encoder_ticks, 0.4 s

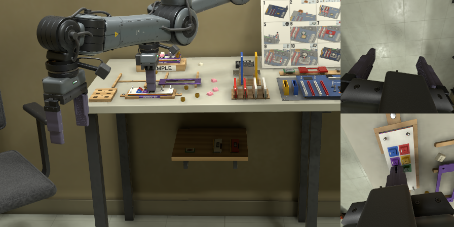R joints -3 13 -36 92 -46 -77 67, 286 -71 35, 1 0 -100, 27 -96 0, 3. L joints 0 2 70 101 5 -103 -75, 167 627 169, 0 0 -100, 0 -100 0, 94. Torso joints 584. Base. Camera -470 1595 616, 36 -87 -35, -93 -37 -5
2017,2200,1636,3093,1521,1166,2815,3,2042,2072,2842,3196,2108,879,1196,94,584,0,0,2048

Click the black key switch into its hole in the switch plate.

2015,2193,1643,3093,1515,1156,2814,0,2042,2072,2842,3197,2108,878,1196,94,583,0,0,2048
